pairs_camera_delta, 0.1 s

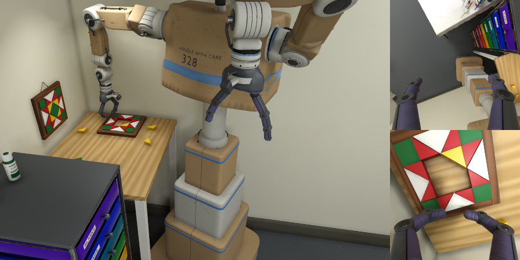R -446 -75 1590, -3 85 53, -48 45 -75, 30, tips 0 -24 130, 0 23 131. L 98 -11 704, -2 85 53, -86 -29 43, 126, tips 0 75 146, 0 -74 147. Base. Camera 840, 3 -85 -53

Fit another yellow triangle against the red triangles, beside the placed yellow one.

R: position x=-45 y=+16 z=-29 rotation rx=+0.6 ry=-20.3 rz=-12.8 grip=+1 thumb thumb_x=+0 thumb_y=-1 thumb_z=+0 index index_x=+0 index_y=+0 index_z=+0 | L: position x=+0 y=+0 z=+0 | base forward=+0 left=+0 turn_left=+0.0
